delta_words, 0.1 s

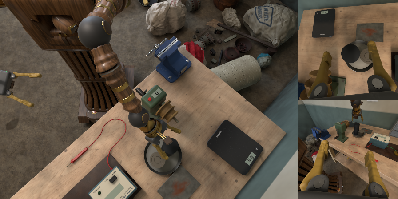R -433 766 315, 94 30 -14, -23 28 -93, 100. L 89 870 130, 58 75 -31, -47 0 -88, 100. Camera 1057, 0 94 34, 100 0 0

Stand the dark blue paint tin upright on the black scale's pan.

R right 0 tipaway 0 L right 1 down 8 near 1
